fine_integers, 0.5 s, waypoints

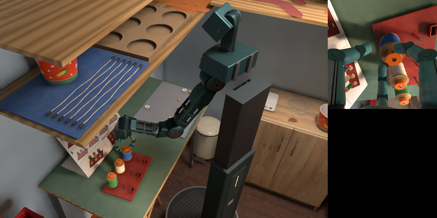R 356 360 984, 0 -1 -100, -96 27 0, 47, tips 0 -31 152, 28 16 152, -28 16 153. Base. Camera -610 916 2223, 56 -50 -66, -66 -75 1
35644,35980,98425,18964,-24967,49,4658,0,-3092,15202,2768,1598,15239,-2762,1594,15272,0,0,0

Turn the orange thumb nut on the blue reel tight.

31269,36595,98538,19005,-25032,26,4492,0,-3142,15213,2513,1470,15169,-2662,1494,15172,27,0,-10
